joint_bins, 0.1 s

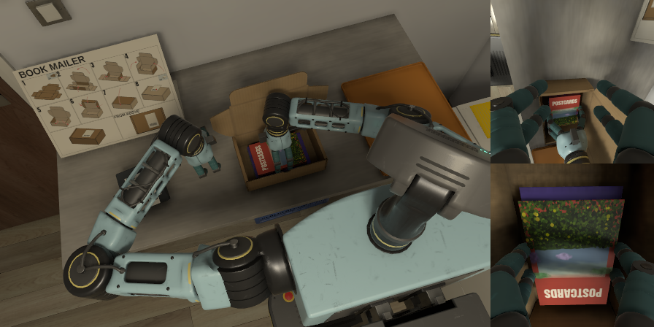R joints 59 -1 -76 68 56 -90 -115, 458 61 926, -1 0 -100, -100 0 1, 98, tips 19 -57 133, 19 57 133, -19 58 133, -19 -57 133. L joints 49 76 -49 128 78 -81 -128, 430 262 1078, 26 -14 -96, 97 7 25, 58, tips 19 37 131, 19 -37 131, -19 -36 131, -19 37 131. Torso joints 812. Base. Camera -66 210 1977, 44 -4 -90, -26 -96 -9

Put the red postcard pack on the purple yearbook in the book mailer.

128 128 128 128 128 128 128 190 128 128 128 128 128 128 128 128 128 128 128 128 128 128 128 128 128 128 128 133 128 128 128 128 128 128 128 128 128 128 128 128 128 128 128 128
